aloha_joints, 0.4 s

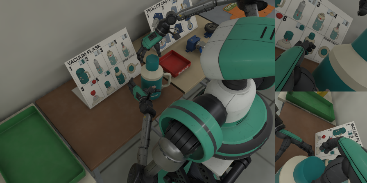R joints 128 45 -134 106 -48 35 147, 465 -98 286, 0 1 -100, 39 92 1, 87, tips 15 -6 125, 24 96 125, 6 96 126, -10 40 66, -21 39 60. L joints 11 29 -51 106 -24 -24 128, 448 -55 128, 28 -89 -36, -95 -30 -1, 96, tips 15 36 107, 21 -129 108, 4 -130 109, -13 -129 106, -30 -123 86. Torso joints 354. Base. Camera -136 557 1130, 45 -42 -78, -70 -72 -2
[0.189, 0.506, -0.886, 1.856, -0.413, -0.415, 2.231, 1.00, 0.015, 0.036, 0.107, 0.021, -0.129, 0.108, 0.004, -0.130, 0.109, -0.013, -0.129, 0.106, -0.030, -0.123, 0.086, 2.232, 0.780, -2.335, 1.856, -0.843, 0.604, 2.564, 0.91, 0.015, -0.006, 0.125, 0.024, 0.096, 0.125, 0.006, 0.096, 0.126, -0.010, 0.040, 0.066, -0.021, 0.039, 0.060, 0.354, 0.000, 0.000, 0.000]

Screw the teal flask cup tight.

[0.111, 0.737, -0.811, 2.044, -0.348, -0.392, 2.281, 1.00, 0.015, 0.036, 0.106, 0.021, -0.130, 0.107, 0.004, -0.130, 0.108, -0.013, -0.130, 0.104, -0.031, -0.125, 0.083, 2.344, 0.790, -2.271, 1.821, -0.775, 0.761, 2.593, 0.89, 0.015, -0.003, 0.125, 0.024, 0.096, 0.125, 0.006, 0.095, 0.126, -0.010, 0.040, 0.066, -0.021, 0.039, 0.060, 0.354, 0.000, 0.000, 0.000]
